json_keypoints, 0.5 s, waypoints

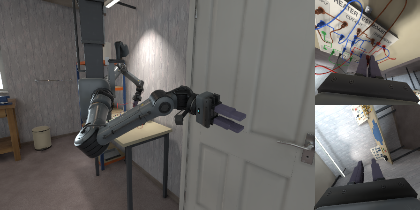R 382 -847 1232, 30 -94 -16, 19 22 -96, 25. L 355 542 983, -34 -31 -89, 68 -73 -1, 11. Base. Camera 61 -1154 1355, 31 93 -20, 95 -31 2
{"right": {"points": [345.6, -734.3, 1251.2, 377.9, -852.1, 1254.2, 386.3, -842.1, 1210.7]}, "left": {"points": [395.8, 578.7, 1089.7, 365.5, 530.4, 983.0, 344.1, 553.4, 983.2]}, "base": [0.0, 0.0, 0.000]}

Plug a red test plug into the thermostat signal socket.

{"right": {"points": [344.5, -734.8, 1251.7, 377.5, -852.4, 1254.1, 386.1, -842.1, 1210.7]}, "left": {"points": [431.4, 528.6, 1012.1, 388.6, 480.2, 910.5, 375.7, 495.8, 910.5]}, "base": [0.4, 0.4, 0.000]}
